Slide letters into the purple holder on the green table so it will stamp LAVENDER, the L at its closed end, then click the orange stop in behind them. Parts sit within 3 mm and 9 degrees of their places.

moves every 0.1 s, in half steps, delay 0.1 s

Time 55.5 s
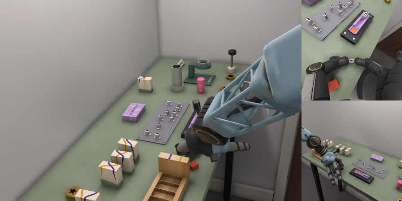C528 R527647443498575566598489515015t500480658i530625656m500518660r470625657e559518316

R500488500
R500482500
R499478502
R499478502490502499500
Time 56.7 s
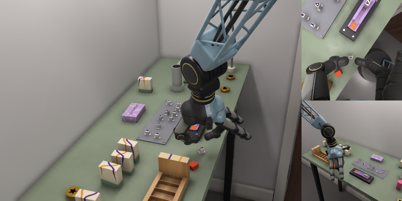C528 R527640443503597525599493515015t500480658i530625656m500518660r470625657e560488353

R499500502468500498500
R499502502474502497500
R499502502480502499500
R500502500488500499500
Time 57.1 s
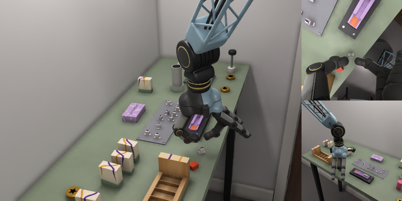C528 R527640443505600505599494515015t500480658i530625656m500518660r470625657e560484371

hold
R500500500
hold
hold
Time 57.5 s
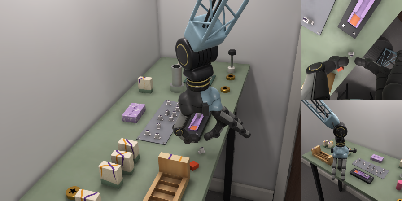C528 R527640443506600501599494515015t500480658i530625656m500518660r470625657e559484375

hold
R501496498499498502500
R503494497499496504500
R503500495498494506500
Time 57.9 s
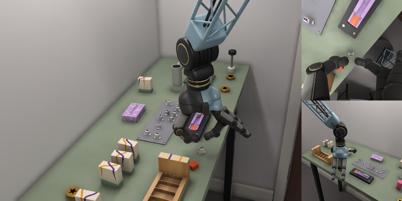C528 R527639443505600501599495516015t500480658i530625656m500518660r470625657e560483375

R504512493498494506500
R503526495498494506500
R502532499499494504500
R500522500
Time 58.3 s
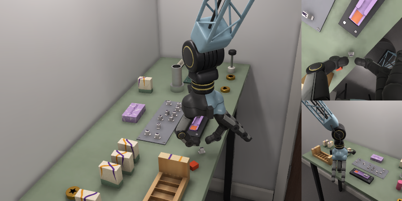C528 R528643441501600500598499521015t500480658i530625656m500518660r470625657e561482379

hold
hold
hold
R500508500499502502500
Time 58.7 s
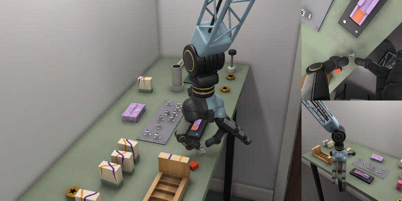C528 R528645441500600500598500522015t500480658i530625656m500518660r470625657e560483380

R500516500
R502516501500502500500
R500510500
R500504500
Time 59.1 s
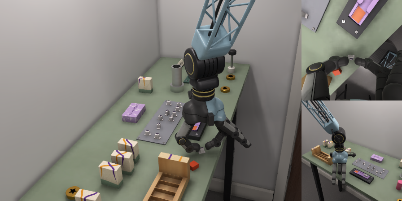C528 R528647441500600500598500520015t500480658i530625656m500518660r470625657e558484382

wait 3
Rt500502500m500498500
Rt500505500m500495500
Rt500505500m500495500
Rt500505500m500495500
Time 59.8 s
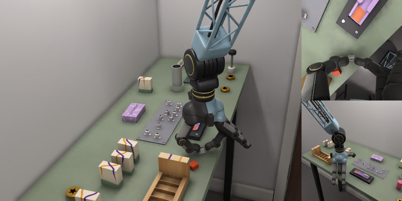C528 R528648441500600500598500520012t500481658i530625656m500516660r470625657e558484382

Rt500504500m500494500
Rt500501499i500498501m500494497r500499501
Rt500501498i500496503r500497503
Ri500495504r500495504
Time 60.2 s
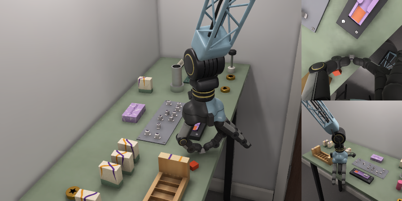C528 R528648441500600500598500520005t500484658i530625657m500513661r470625657e558484382

Ri500497503r500496503
R500502500t500504498i500497503m500495497
Ri500496503m500494497r500497503
Rt500505498i500506495r500507494
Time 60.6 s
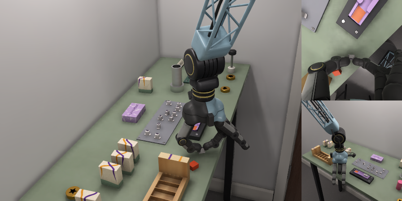C528 R528648441500600500598500520005t500483657i530620660m500512660r470620661e558484382

hold
hold
hold
hold
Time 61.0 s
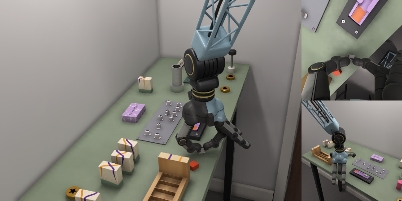C528 R528648441500600500598500520005t500484658i530626656m500512660r470624658e558484382

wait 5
R500494500
R499484504500504500500
R493466525500522500500
R487456550500544500500
